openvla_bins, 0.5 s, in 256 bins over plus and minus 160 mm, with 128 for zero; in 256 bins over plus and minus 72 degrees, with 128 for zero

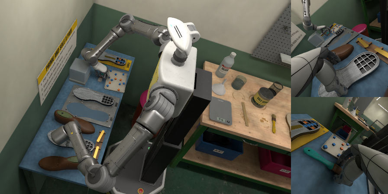R -330 -156 1900, -23 57 79, 96 25 10, 37, tips 14 24 134, 25 77 135, 7 77 135, -11 43 70. L -432 241 1493, -24 61 76, -22 73 -65, 84, tips 10 -1 134, 25 -101 136, 6 -101 136, -11 -102 131. Base. Camera 1439, 24 -60 -76

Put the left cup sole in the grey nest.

131 122 121 128 128 128 91 128 128 128 128 128 128 128 127 128 128 128 129 128 128 128 128 128 128 208 128 128 128 128 128 128 128 128 128 128 128 128 128 128 128
